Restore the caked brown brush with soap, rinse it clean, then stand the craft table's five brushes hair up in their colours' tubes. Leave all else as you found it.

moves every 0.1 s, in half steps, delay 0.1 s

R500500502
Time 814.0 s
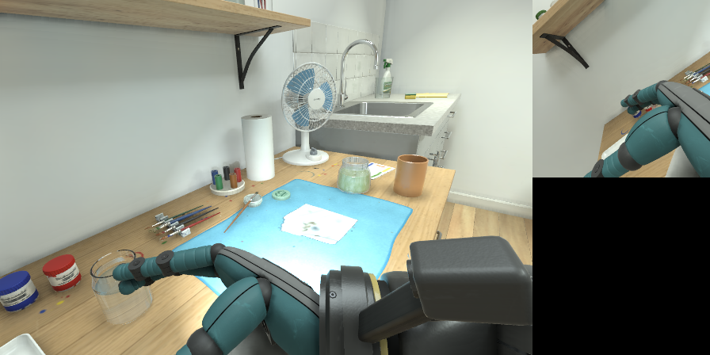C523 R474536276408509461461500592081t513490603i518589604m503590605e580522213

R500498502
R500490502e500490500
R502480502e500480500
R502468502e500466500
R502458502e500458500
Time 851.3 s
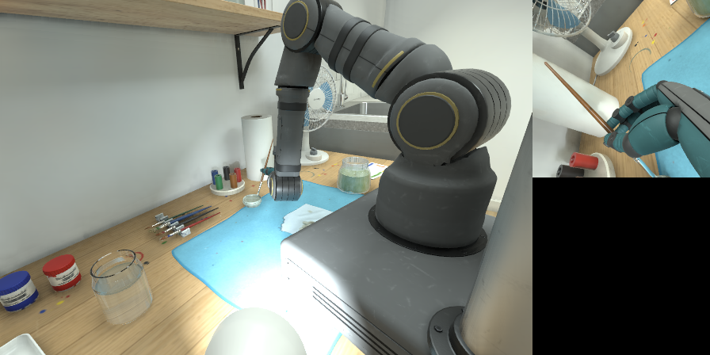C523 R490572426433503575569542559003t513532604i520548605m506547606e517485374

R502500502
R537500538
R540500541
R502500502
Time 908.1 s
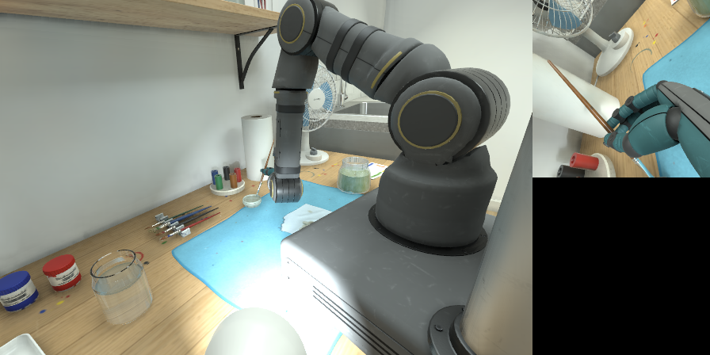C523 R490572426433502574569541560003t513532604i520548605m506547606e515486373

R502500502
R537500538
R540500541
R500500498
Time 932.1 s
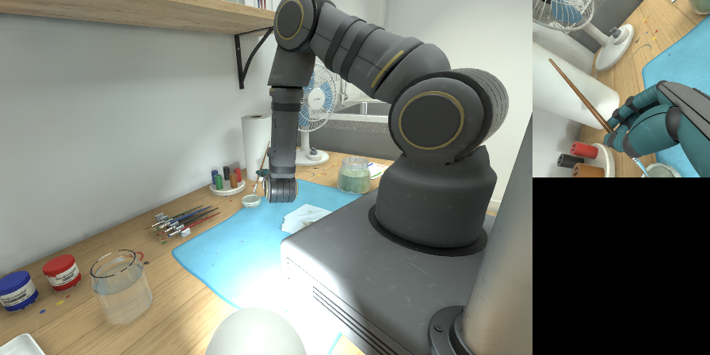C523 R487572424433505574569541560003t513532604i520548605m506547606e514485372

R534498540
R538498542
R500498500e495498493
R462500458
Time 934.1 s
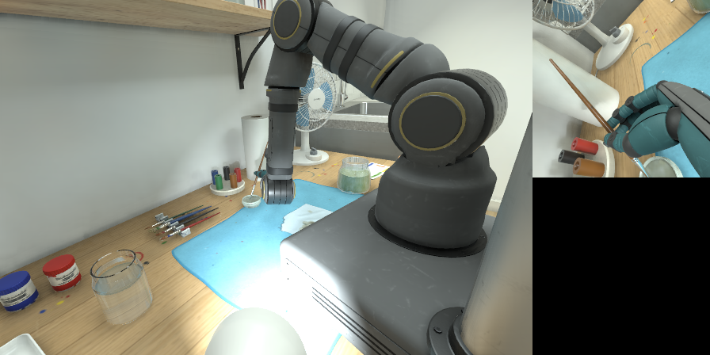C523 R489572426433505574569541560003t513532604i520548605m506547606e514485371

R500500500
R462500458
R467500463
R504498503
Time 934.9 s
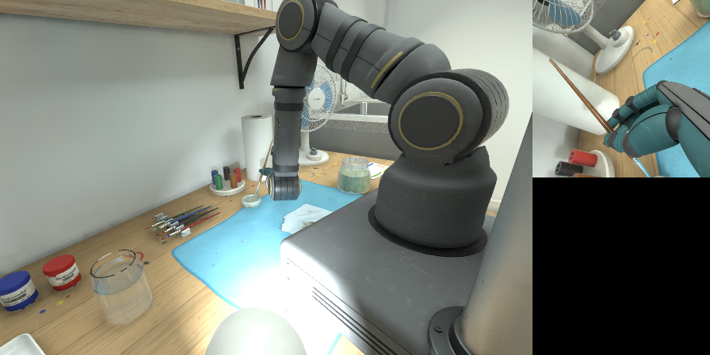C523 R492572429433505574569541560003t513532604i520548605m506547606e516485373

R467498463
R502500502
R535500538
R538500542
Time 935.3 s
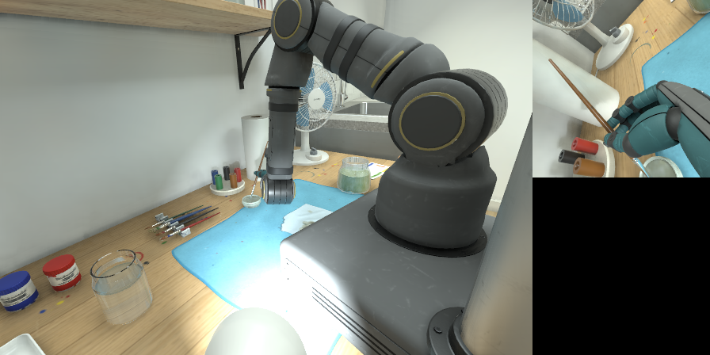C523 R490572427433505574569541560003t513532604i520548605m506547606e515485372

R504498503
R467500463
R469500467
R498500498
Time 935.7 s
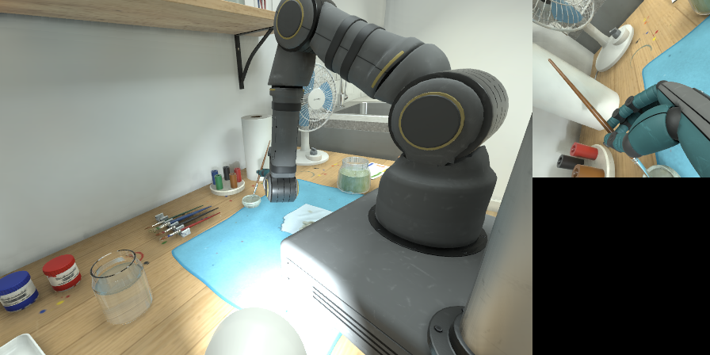C523 R488572424433505574569541560003t513532604i520548605m506547606e514485371

R516500517
hold
hold
hold
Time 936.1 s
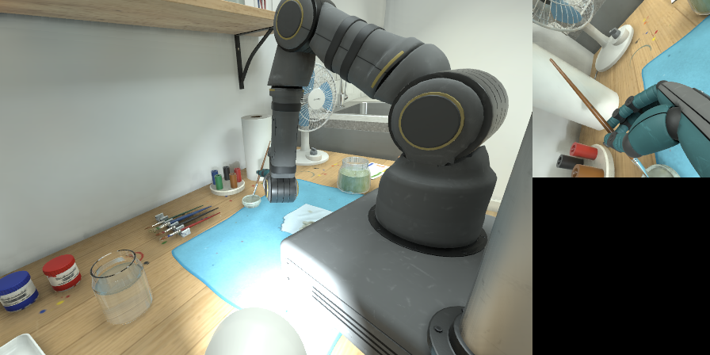C523 R490572426433505574569541560003t513532604i520548605m506547606e515485372

R501490504
R505478507
R516460515502498502500
R529446523502494502500
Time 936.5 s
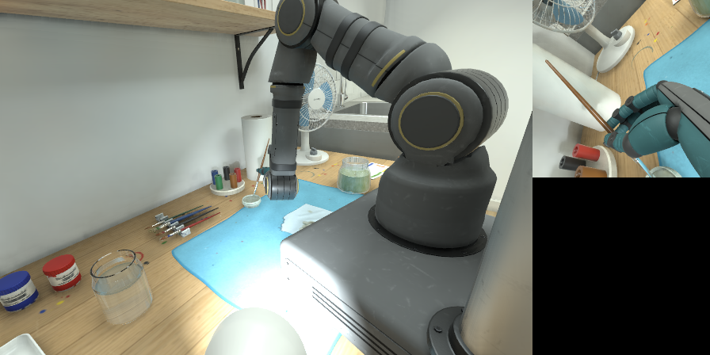C523 R490569427433505574569541560003t513532604i520548605m506547606e517482371

R547436534504494503500
R562430544504492503500
R579434551504494501500
R591442555502494498500
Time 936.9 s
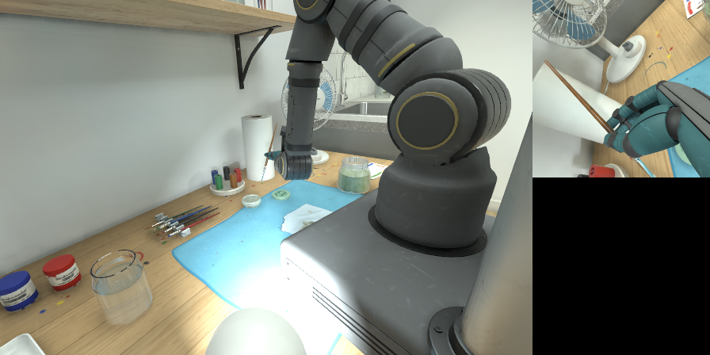C523 R500557434429503571565540564003t513532604i520548605m506547606e527472369

R599450554503496496500
R604456550503496494500
R606458545501496494500
R609462539501498492500
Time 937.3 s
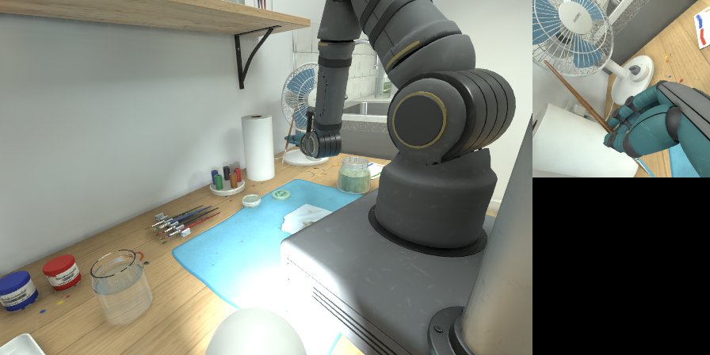C523 R518549443428504569565538566003t513532604i520548605m506547606e537466367

R614466532500498490500
R618470524500498488500
R619474514500498486500e538486488
R618478506501500482500
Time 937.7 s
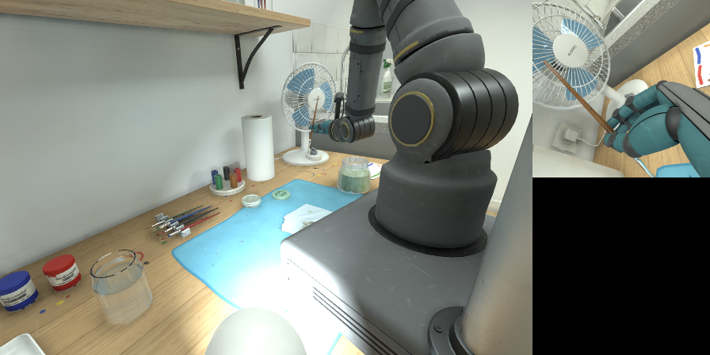C523 R539543447427509568566533567003t513532604i520548605m506547606e546463365

R616486494499500480500
R612492485497500477500
R597502477497500477500
R579506474497502477500
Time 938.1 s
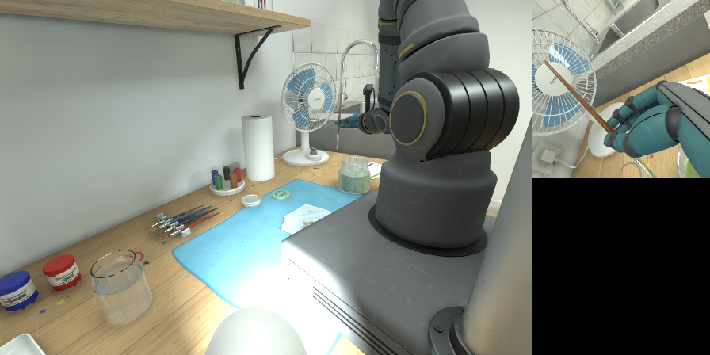C523 R558542445429519568570525567003t513532604i520548605m506547606e552462363

R552510478498502484500
R531508485500500490500
R513506492499500494500
hold
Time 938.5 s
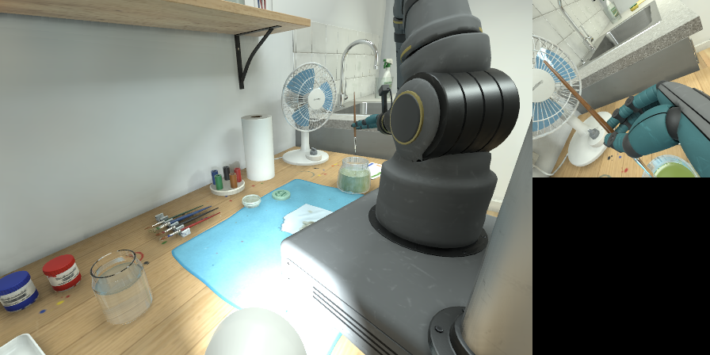C523 R566544442431525568572519567003t513532604i520548605m506547606e554462363

hold
hold
R498510502498500502500
R498524500
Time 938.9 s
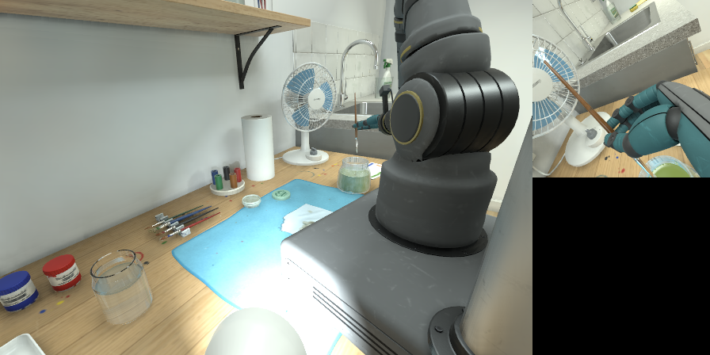C523 R566544442431526568572519566003t513532604i520548605m506547606e554462363

R498546500496500501500
R500564498494500501500
R500574498
R500574500
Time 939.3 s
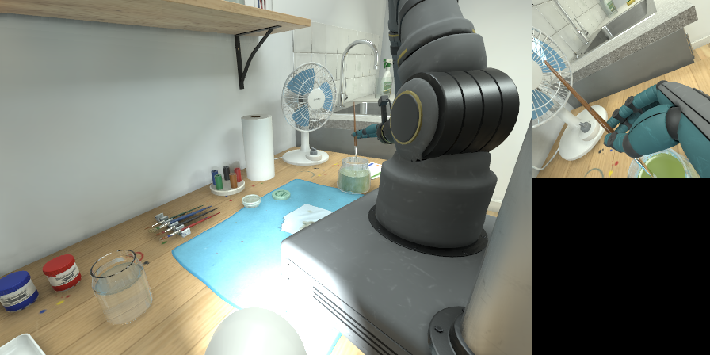C523 R566552441431527567572522566003t513532604i520548605m506547606e554465368

R500560500
R500544500
R508522499
R512510498
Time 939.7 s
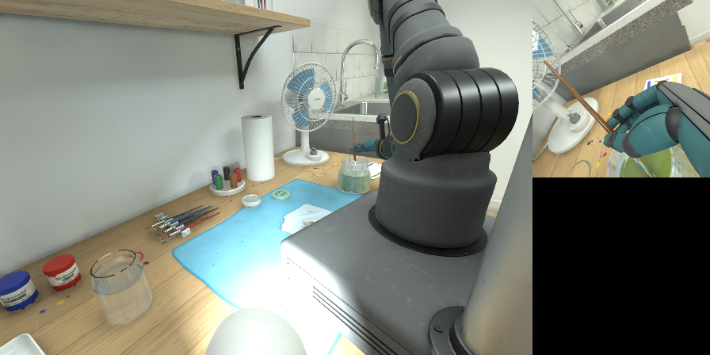C523 R566563441431527567572522566003t513532604i520548605m506547606e555474378

R504502488
R491498482
R477498494
R472498514
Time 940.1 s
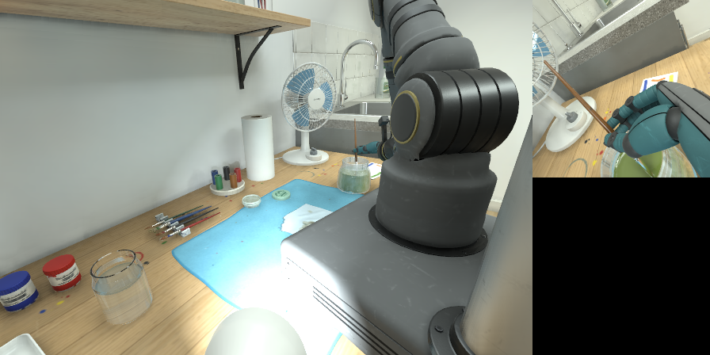C523 R566563439431527567572522565003t513532604i520548605m506547606e555474378

R489500529
R512500530
R529500511e507508507
R530500488e507504505
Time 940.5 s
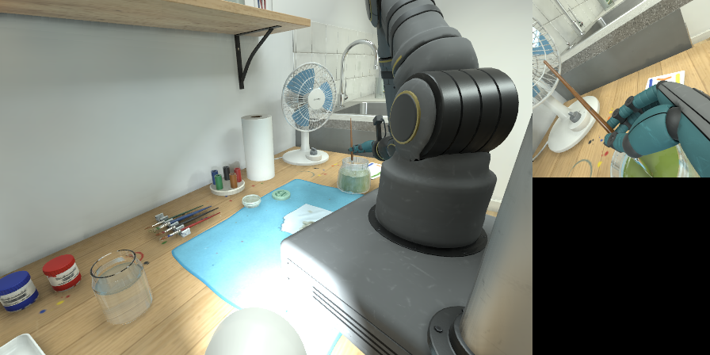C523 R566563443431527567572522566003t513532604i520548605m506547606e555475379

R511500471
R488500470
R471498489
R468500513
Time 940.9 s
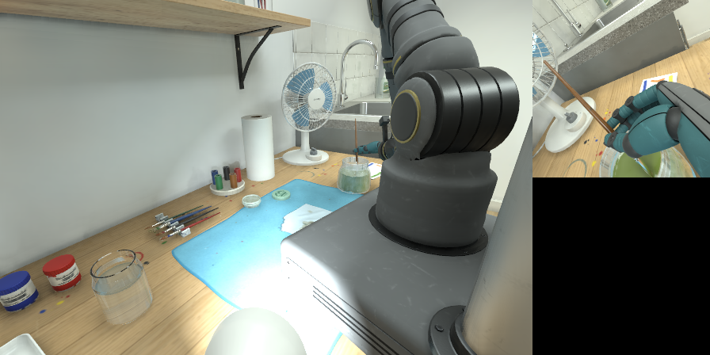C523 R566563439431527567572522565003t513532604i520548605m506547606e555474378

R489500531
R511500532
R529500511
R530500488
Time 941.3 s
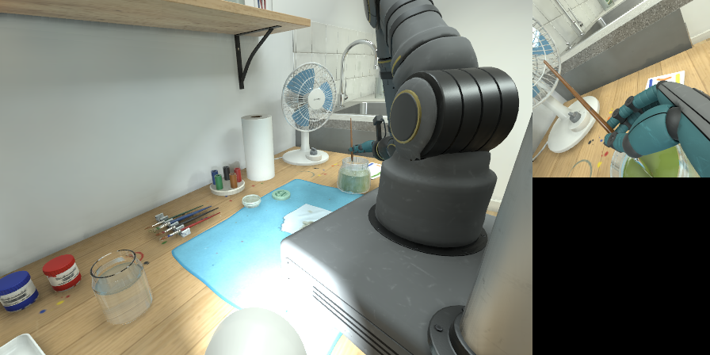C523 R565563443431527567572522566003t513532604i520548605m506547606e554475379

R511500471
R486500470
R471498489
R470498512
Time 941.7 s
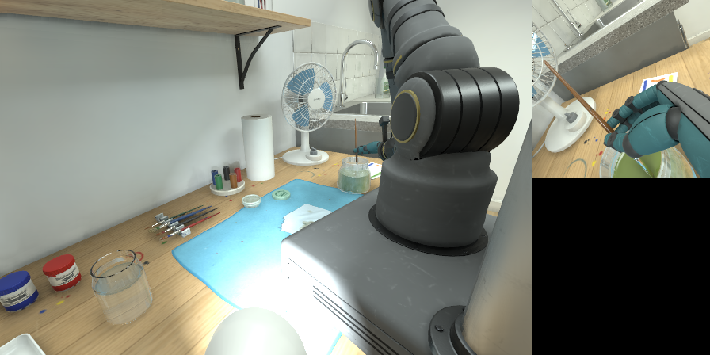C523 R566563439431527567572522565003t513532604i520548605m506547606e555474378

R487500518
R508498511
R518490503
R512478500
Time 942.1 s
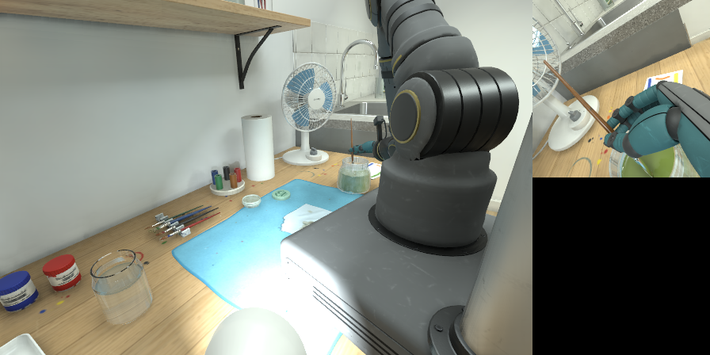C523 R565563441431527567572522566003t513532604i520548605m506547606e554474378

R504456501
R498438500
R500424500
R500424500
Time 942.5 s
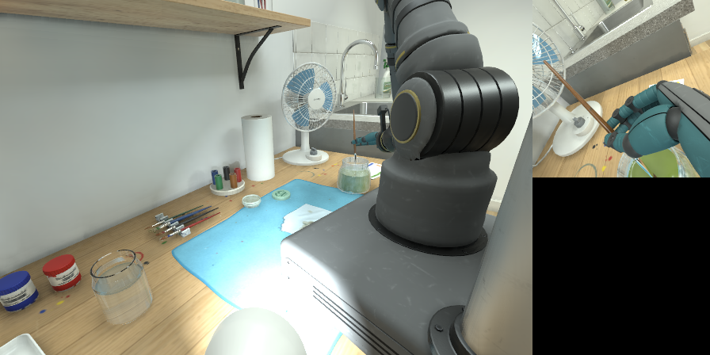C523 R566555441431527567572522565003t513532604i520548605m506547606e555469373

R500438502
R500456502
R500476502
hold
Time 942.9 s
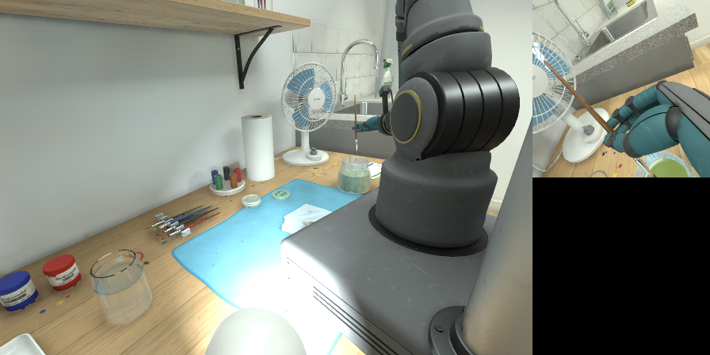C523 R566545441431527567572522565003t513532604i520548605m506547606e555461363

hold
hold
R491496503
R483494507500498502500
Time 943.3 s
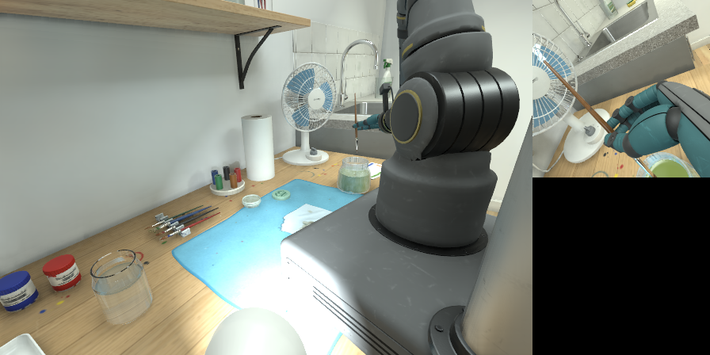C523 R566544441431527567572522565003t513532604i520548605m506547606e555461361

R463490515
R444490522499496504500
R417490524499496506500
R397494523499496506500
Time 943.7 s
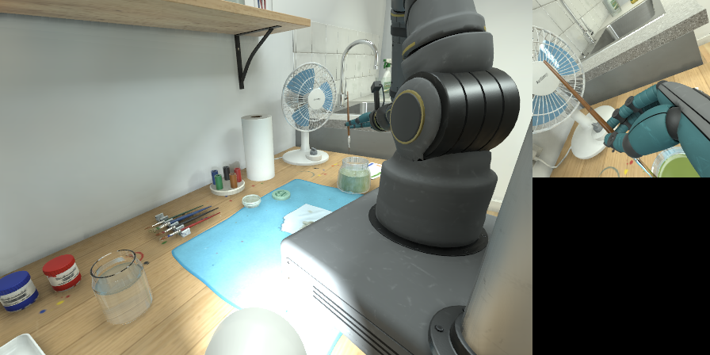C523 R557542444429526566570524567003t513532604i520548605m506547606e552460360

R384500516501498508500
R381504510501500508500
R380510502501500508500e453506501
R380514494501502508500
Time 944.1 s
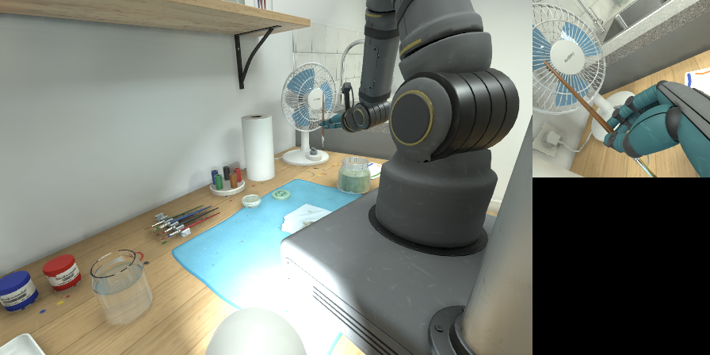C523 R539542446428522565569527567003t513532604i520548605m506547606e548460359

R381520482500502510500
R383524474502504510500
R388528464502504512500
R391532457502506512500
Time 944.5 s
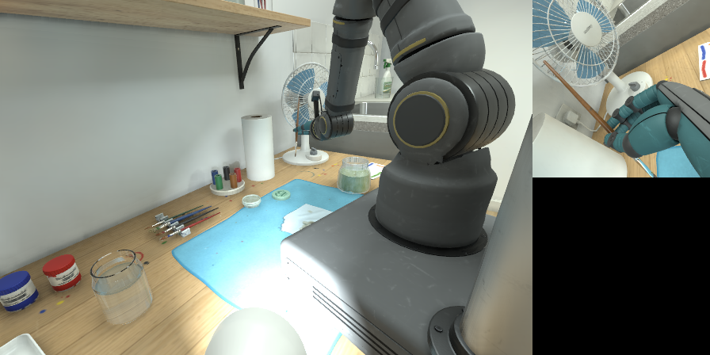C523 R518546443427518566568530567003t513532604i520548605m506547606e539461360

R398536450502508512500
R403542445502508512500
R414552440502510514500
R424560442503510517500
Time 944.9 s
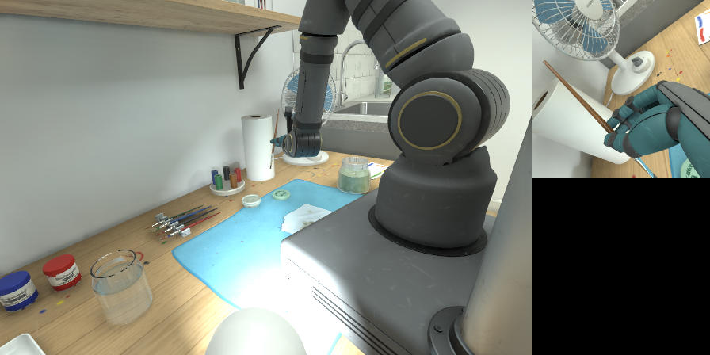C523 R498553433430510570569535564003t513532604i520548605m506547606e526468362

R441564448504510515500
R458564459502508512500
R478552474
R488538486501502504500
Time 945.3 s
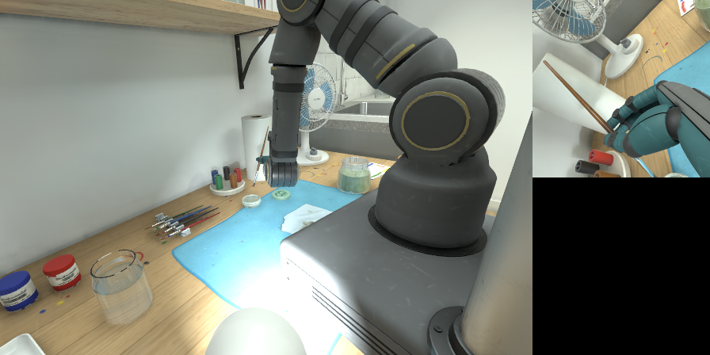C523 R489564425433504574569540561003t513532604i520548605m506547606e515478366

R497520495
hold
hold
hold
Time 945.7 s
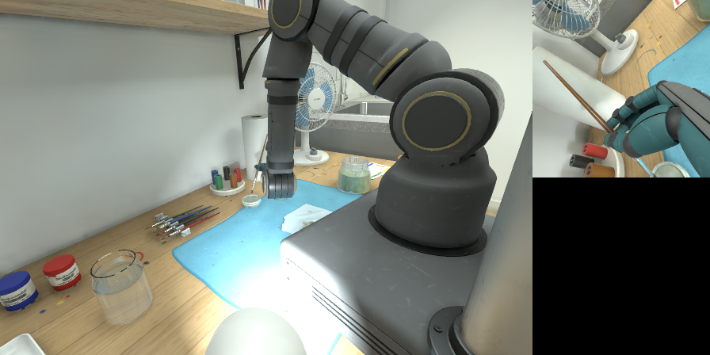C523 R489567424433503574569540561003t513532604i520548605m506547606e513481367

R501506504496500497500
R501514508495498495500
R502520510491498495500
R504520513491498493500
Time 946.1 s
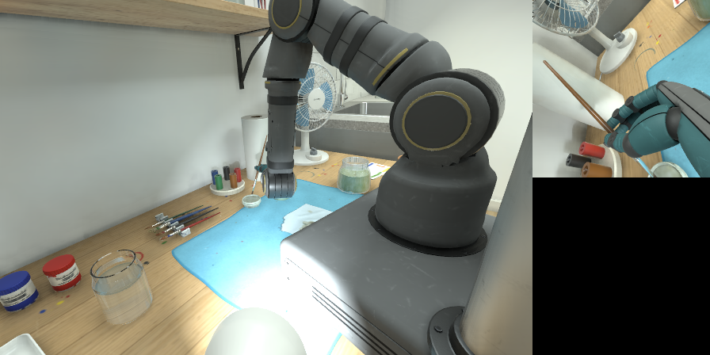C523 R489569425433506574569540560003t513532604i520548605m506547606e513481368

R513516520
R517510523
R493506493
R468502461
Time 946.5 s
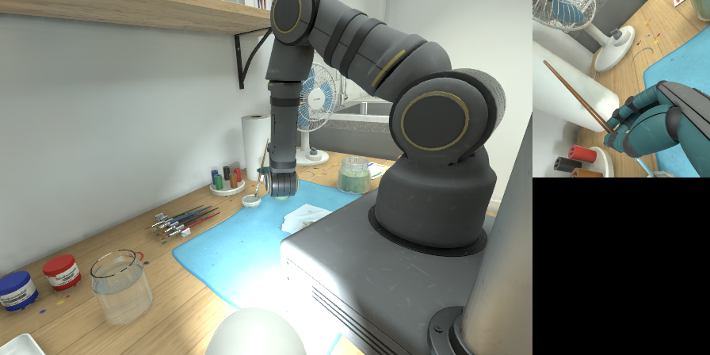C523 R491571428433510573570540559003t513532604i520548605m506547606e514482369

R474500470
R507500507
R534500542
R536500542
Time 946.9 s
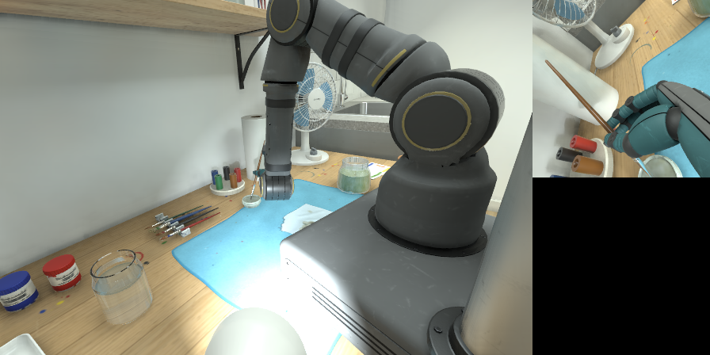C523 R489571426433509573570540559003t513532604i520548605m506547606e514482369

R500500500e495500495
R464500456e477500476
R469500463
R502500502
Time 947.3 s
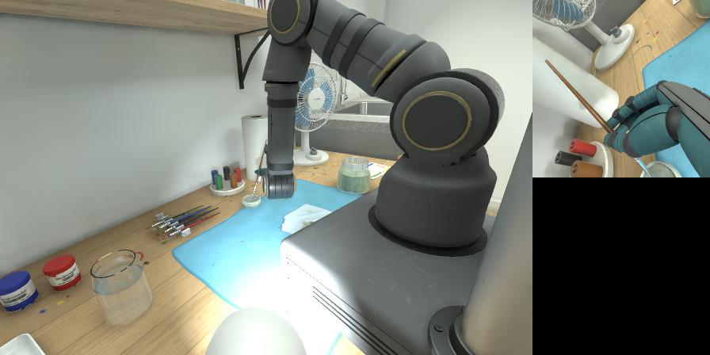C523 R487571423432510573570540559003t513532604i520548605m506547606e512482367

R534498540
R536498544
R500500500
R464500458
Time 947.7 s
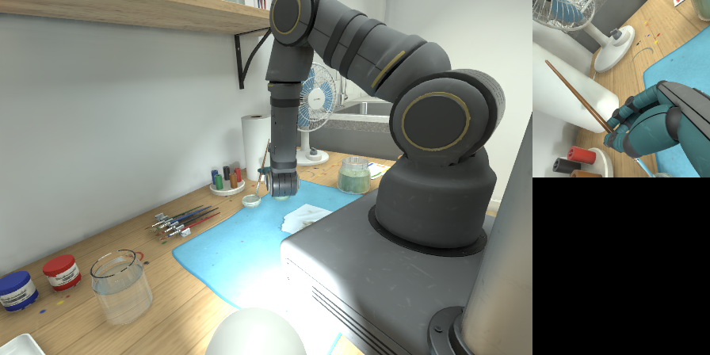C523 R491571429433509573570540559003t513532604i520548605m506547606e514482369

R469500463
R502500502
R534500540
R536500544
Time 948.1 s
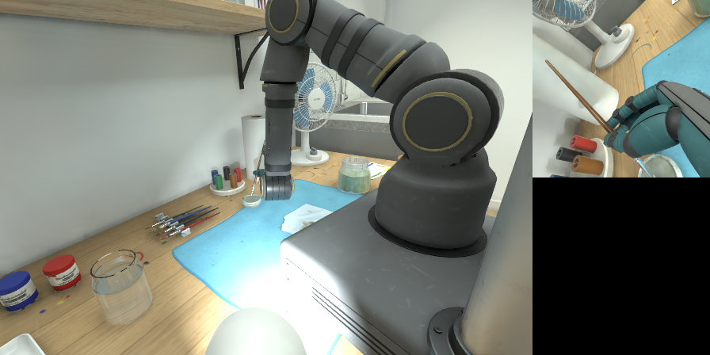C523 R488571425433510573570540559003t513532604i520548605m506547606e512482367

R502500502
R468498461
R471500463
R499498496
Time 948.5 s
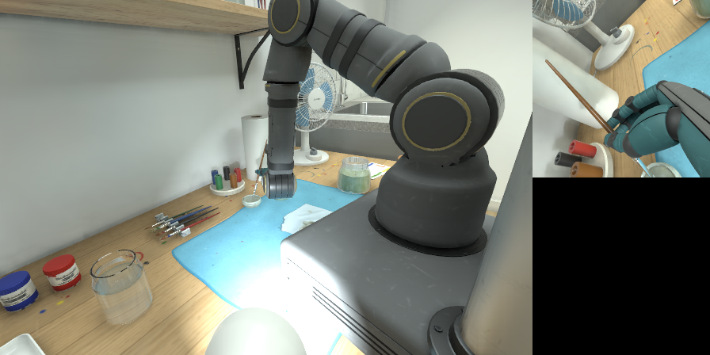C523 R488571425432510573570540559003t513532604i520548605m506547606e513482368

R515500519
hold
hold
hold
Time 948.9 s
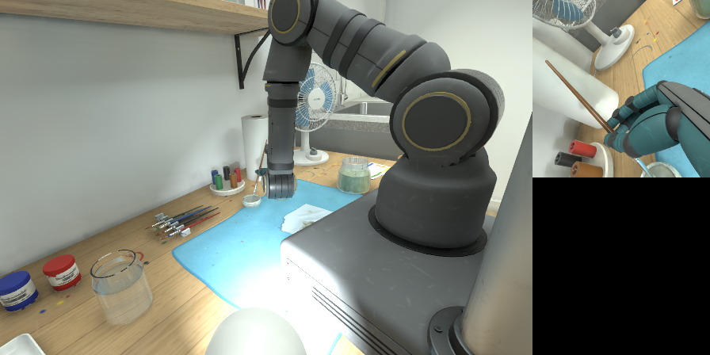C523 R489571426433510573570540559003t513532604i520548605m506547606e513482368

R512502514
R519504521
R497504495
R469502463
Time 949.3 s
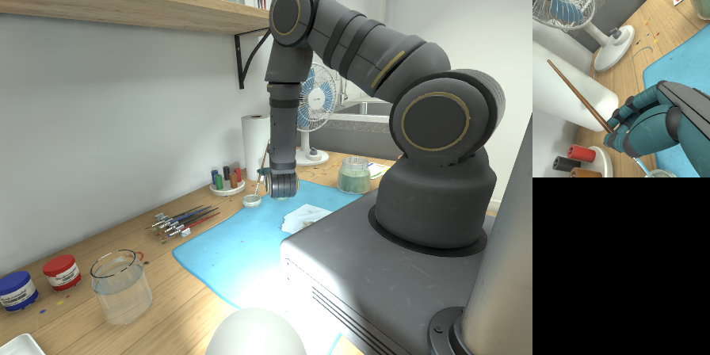C523 R491572428433509573570540559003t513532604i520548605m506547606e514483369

R474500470
R505500507
R534500542
R536500544
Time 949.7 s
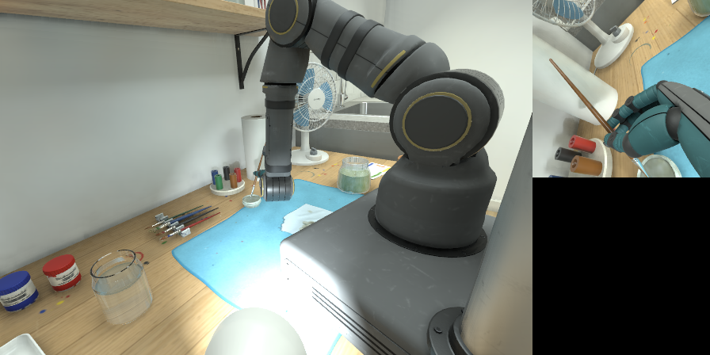C523 R489572427433509573570540559003t513532604i520548605m506547606e513483369

R500500500
R464500456
R469500463
R504500503
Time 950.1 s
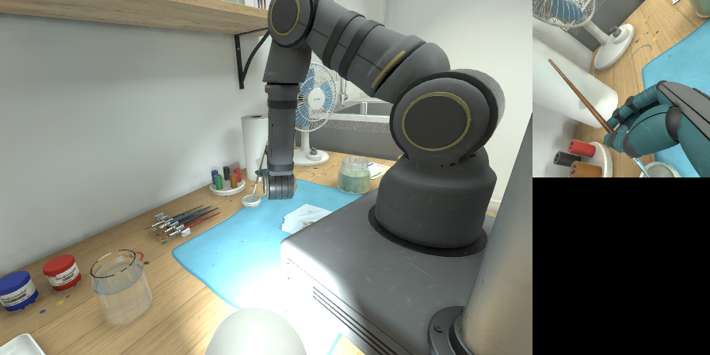C523 R487572424432510573570540559003t513532604i520548605m506547606e513483368

R532500539
R536500542
R500498500
R464498456
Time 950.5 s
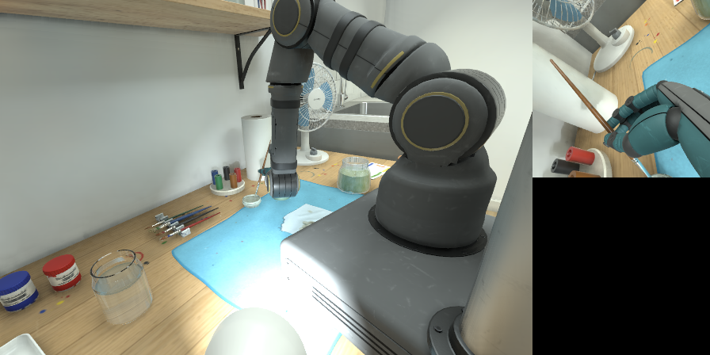C523 R491572429433509573570540559003t513532604i520548605m506547606e514483370

R469498463
R502500502
R532500541e508502511
R536500544
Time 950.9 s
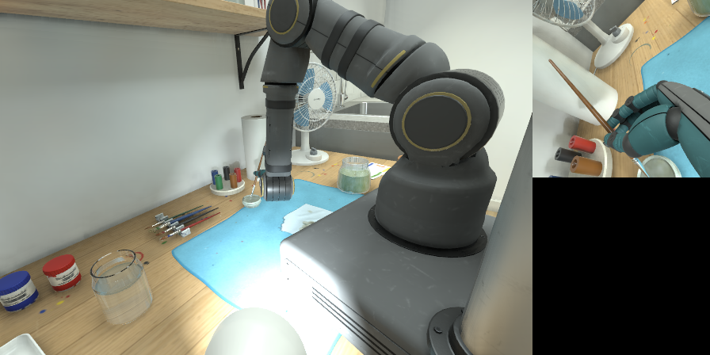C523 R489572427433509573570540559003t513532604i520548605m506547606e513483369

R500500500
R466500456
R470500461
R502500502
